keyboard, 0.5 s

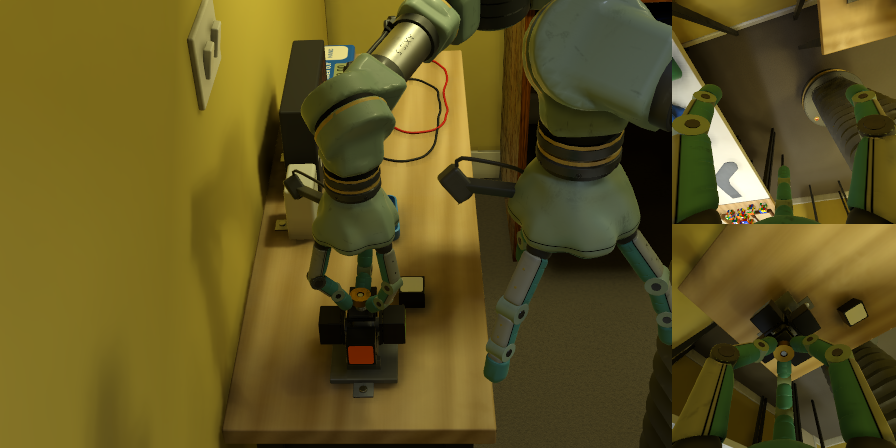R -22 756 864, 0 100 0, 95 0 33, 18, tips 0 -17 146, 15 8 146, -15 9 146. L 147 556 601, 0 100 0, -21 0 98, 142, tips 0 82 147, 71 -41 147, -71 -41 147. Camera 862, -4 60 80, 100 7 0

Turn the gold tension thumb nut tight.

R> e56 x15 middle -1 0 0
